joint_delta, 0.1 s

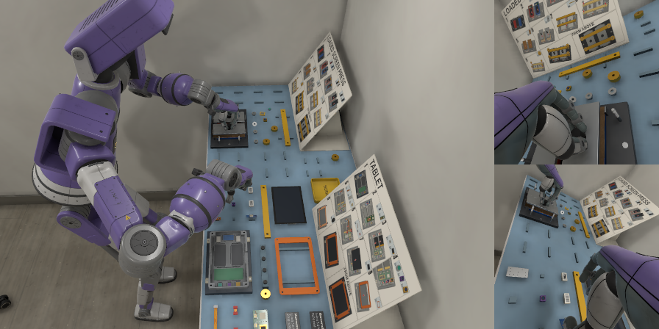R joints 82 59 -77 121 72 -50 0, 417 -110 122, -1 1 -100, 49 87 0, 36, tips 15 11 112, 15 82 114, 6 43 74, -10 40 66. L joints 17 40 -16 132 6 -94 61, 389 270 58, -1 0 -100, -86 -51 1, 9, tips 15 -34 124, 24 -55 125, 6 -60 125, -10 -42 56. Torso joints 476. Base. Camera 429 -907 1112, 2 68 -74, 100 -2 0

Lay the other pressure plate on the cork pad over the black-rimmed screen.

Rt500500500i499500499m500500500r500500499 L493500495489497520496491t501485495i498506498m500509496r500501501 B500500500
